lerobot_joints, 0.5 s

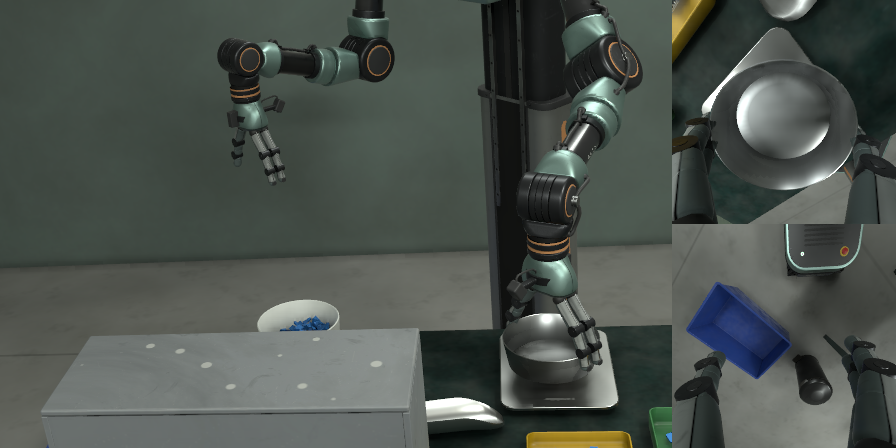R joints 4 0 105 0 -110 -90, 432 -236 905, 0 0 -100, 0 100 0, 126, tips 0 -75 146, 12 74 147, -12 74 147. L joints 16 39 55 38 -78 68, 443 570 823, 0 -1 -100, 0 -100 1, 126, tips 0 79 143, 12 -77 144, -12 -78 144. Torso joints 830. Camera 1470 1529 1659, -52 -75 -40, -79 60 -11
{"right_j1.pos": 4.2, "right_j2.pos": 0.0, "right_j3.pos": 105.3, "right_j4.pos": -0.1, "right_j5.pos": -109.6, "right_j6.pos": -90.0, "right_grip.pos": 100, "right_thumb_x.pos": 0.0, "right_thumb_y.pos": -74.9, "right_thumb_z.pos": 145.6, "right_index_x.pos": 11.5, "right_index_y.pos": 73.6, "right_index_z.pos": 146.7, "right_middle_x.pos": -11.5, "right_middle_y.pos": 73.6, "right_middle_z.pos": 146.7, "left_j1.pos": 15.8, "left_j2.pos": 39.0, "left_j3.pos": 54.9, "left_j4.pos": 38.5, "left_j5.pos": -78.1, "left_j6.pos": 68.2, "left_grip.pos": 100, "left_thumb_x.pos": 0.0, "left_thumb_y.pos": 79.1, "left_thumb_z.pos": 143.1, "left_index_x.pos": 11.5, "left_index_y.pos": -77.2, "left_index_z.pos": 144.4, "left_middle_x.pos": -11.5, "left_middle_y.pos": -78.1, "left_middle_z.pos": 144.2, "t1.pos": 830.0}

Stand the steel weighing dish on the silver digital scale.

{"right_j1.pos": 4.2, "right_j2.pos": 0.0, "right_j3.pos": 105.3, "right_j4.pos": -0.1, "right_j5.pos": -109.5, "right_j6.pos": -90.0, "right_grip.pos": 100, "right_thumb_x.pos": 0.0, "right_thumb_y.pos": -74.9, "right_thumb_z.pos": 145.6, "right_index_x.pos": 11.5, "right_index_y.pos": 73.6, "right_index_z.pos": 146.8, "right_middle_x.pos": -11.5, "right_middle_y.pos": 73.6, "right_middle_z.pos": 146.8, "left_j1.pos": 16.3, "left_j2.pos": 39.0, "left_j3.pos": 52.8, "left_j4.pos": 38.4, "left_j5.pos": -76.8, "left_j6.pos": 67.0, "left_grip.pos": 99, "left_thumb_x.pos": 0.0, "left_thumb_y.pos": 62.8, "left_thumb_z.pos": 149.0, "left_index_x.pos": 11.5, "left_index_y.pos": -64.3, "left_index_z.pos": 149.0, "left_middle_x.pos": -11.5, "left_middle_y.pos": -63.3, "left_middle_z.pos": 149.6, "t1.pos": 830.0}
